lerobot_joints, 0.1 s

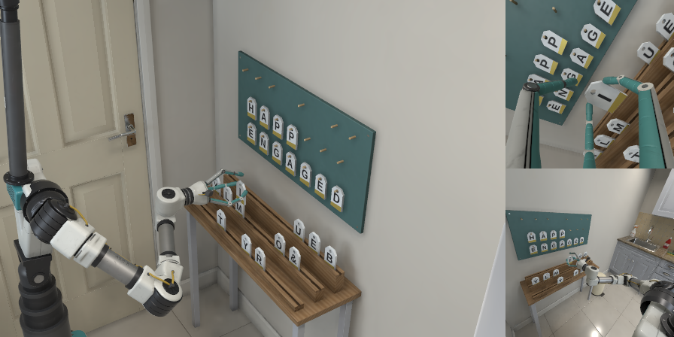R joints 51 38 -65 118 -24 -68 -103, 740 -101 277, 99 4 -9, -9 0 -100, 60, tips 0 -35 199, 33 18 199, -32 17 200. Torso joints 259. Base. Camera -220 -1792 1536, 44 73 -52, 86 -51 1
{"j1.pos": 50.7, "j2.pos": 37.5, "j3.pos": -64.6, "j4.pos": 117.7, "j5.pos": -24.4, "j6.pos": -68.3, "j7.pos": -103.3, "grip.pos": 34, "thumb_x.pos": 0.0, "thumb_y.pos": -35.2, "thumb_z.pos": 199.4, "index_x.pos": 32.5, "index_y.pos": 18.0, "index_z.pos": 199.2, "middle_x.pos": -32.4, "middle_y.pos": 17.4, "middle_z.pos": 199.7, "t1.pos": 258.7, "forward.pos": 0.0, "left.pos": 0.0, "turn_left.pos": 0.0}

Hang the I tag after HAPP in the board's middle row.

{"j1.pos": 55.6, "j2.pos": 39.4, "j3.pos": -61.7, "j4.pos": 115.8, "j5.pos": -18.6, "j6.pos": -64.9, "j7.pos": -105.2, "grip.pos": 26, "thumb_x.pos": 0.0, "thumb_y.pos": -35.2, "thumb_z.pos": 200.1, "index_x.pos": 23.5, "index_y.pos": 16.0, "index_z.pos": 198.2, "middle_x.pos": -23.4, "middle_y.pos": 15.6, "middle_z.pos": 197.6, "t1.pos": 258.9, "forward.pos": -0.1, "left.pos": 0.1, "turn_left.pos": 0.0}
